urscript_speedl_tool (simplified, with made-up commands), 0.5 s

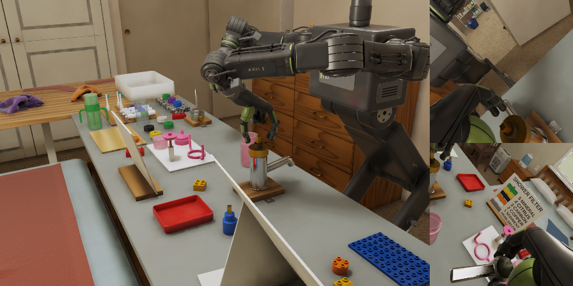R 13 324 1319, -1 100 0, -66 -1 -75, 30, tips 15 24 124, 24 69 125, 6 69 125, -10 43 56, -22 42 50. L 102 377 973, 1 100 0, -96 1 -27, 49, tips 15 -17 124, 24 -81 126, 6 -81 125, -10 -40 65, -21 -39 59. Base. Camera 546, -1 37 93, 100 4 0

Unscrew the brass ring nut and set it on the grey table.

right: speedl(in_tool([0.000, 0.000, 0.000, 0.00, 0.00, 0.00]), a=5)
right: rq_move(215)
right: set_thumb([0.000, 0.000, 0.000])
right: set_index([-0.001, -0.003, -0.002])
right: set_middle([0.000, 0.000, 0.000])
right: set_ring([0.000, 0.000, 0.000])
right: set_little([0.000, 0.000, 0.000])
left: speedl(in_tool([0.000, 0.000, 0.057, 0.00, 0.00, 0.00]), a=5)
left: rq_move(102)
left: set_thumb([0.000, 0.000, 0.000])
left: set_index([0.000, 0.000, 0.000])
left: set_middle([-0.002, -0.001, 0.000])
left: set_ring([0.000, 0.000, 0.000])
left: set_little([0.000, 0.000, 0.000])
set_base([0.000, 0.000, 0.000])
